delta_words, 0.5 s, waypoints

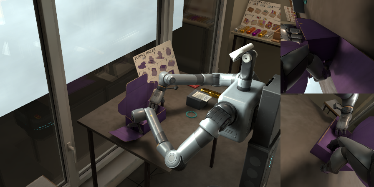R 116 1220 1768, 6 100 8, -65 10 -76, 53, tips 17 12 123, 27 82 124, 6 83 124, -16 81 121. L -61 1248 1630, -63 71 31, -64 -24 -73, 0, tips 15 -32 108, 24 -50 107, 6 -45 63, -14 -43 56. Camera 1263, 0 53 85, 100 0 0

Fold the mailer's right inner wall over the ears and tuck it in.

R left 7 down 4 away 4 tipaway 6 tipleft 9 close 6t500507500i500500501m500500501r500498500 L down 9 tipaway 0t506474486i499518486m500500501r500500501
